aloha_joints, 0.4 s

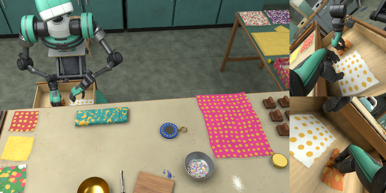R joints 15 24 -43 115 -2 -73 41, 430 -50 717, 0 1 -100, 99 15 0, 0, tips 14 38 125, 22 48 125, 4 49 125, -13 47 122, -28 49 110. L joints 40 36 -34 101 77 -85 -51, 458 104 830, 0 0 -100, 1 100 0, 40, tips 15 -19 124, 21 -74 125, 4 -75 125, -13 -75 121, -27 -77 110. Torso joints 225. Base. Camera 1759 421 2270, -66 8 -75, 10 99 1
[0.706, 0.621, -0.590, 1.770, 1.349, -1.480, -0.894, 0.42, 0.015, -0.019, 0.124, 0.021, -0.074, 0.125, 0.004, -0.075, 0.125, -0.013, -0.075, 0.121, -0.027, -0.077, 0.110, 0.257, 0.410, -0.749, 2.000, -0.033, -1.274, 0.718, 0.00, 0.014, 0.038, 0.125, 0.022, 0.048, 0.125, 0.004, 0.049, 0.125, -0.013, 0.047, 0.122, -0.028, 0.049, 0.110, 0.225, 0.000, 0.000, 0.000]

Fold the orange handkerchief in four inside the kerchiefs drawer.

[0.708, 0.622, -0.590, 1.772, 1.350, -1.482, -0.892, 0.42, 0.015, -0.019, 0.124, 0.021, -0.074, 0.125, 0.004, -0.075, 0.125, -0.013, -0.075, 0.121, -0.027, -0.077, 0.110, 0.278, 0.428, -0.744, 2.063, -0.004, -1.345, 0.720, 0.00, 0.019, 0.071, 0.108, 0.018, 0.031, 0.117, 0.005, 0.042, 0.121, -0.013, 0.047, 0.122, -0.027, 0.049, 0.110, 0.224, 0.000, 0.000, 0.000]
